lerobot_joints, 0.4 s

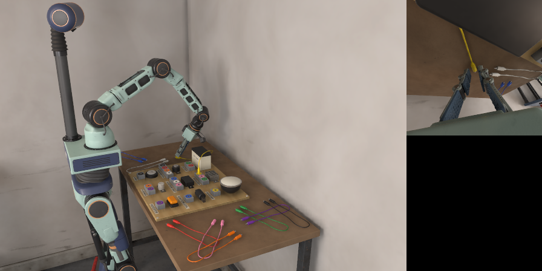R joints -10 57 -4 88 33 60 32, 479 172 39, -35 37 -86, -74 -68 0, 22. Torso joints 449. Base. Camera -202 -1692 873, 38 86 -35, 91 -41 -1
{"j1.pos": -10.0, "j2.pos": 56.6, "j3.pos": -4.3, "j4.pos": 87.9, "j5.pos": 32.9, "j6.pos": 59.7, "j7.pos": 31.5, "grip.pos": 16, "t1.pos": 449.1, "forward.pos": 0.0, "left.pos": 0.0, "turn_left.pos": 0.0}

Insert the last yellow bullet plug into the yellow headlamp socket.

{"j1.pos": -9.9, "j2.pos": 58.2, "j3.pos": -4.0, "j4.pos": 87.4, "j5.pos": 33.2, "j6.pos": 58.5, "j7.pos": 31.0, "grip.pos": 16, "t1.pos": 449.1, "forward.pos": -0.1, "left.pos": 0.0, "turn_left.pos": 0.0}
